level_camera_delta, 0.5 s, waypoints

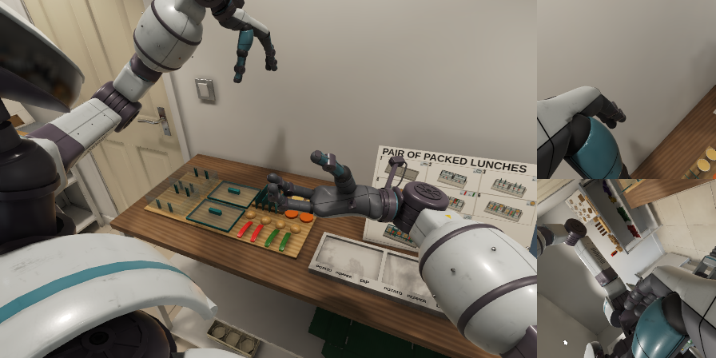R 34 292 442, -66 -73 -19, -75 62 23, 79, tips 21 10 153, 30 110 155, 6 109 154. L -50 228 889, 0 100 0, -66 0 -75, 119, tips 22 14 152, 30 -130 154, 6 -130 154. Base. Camera 716, -3 57 82, 100 6 0

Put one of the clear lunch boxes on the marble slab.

R480480570427494545491t500502500i500499500m500496500 L500500500500500500500 B500500500
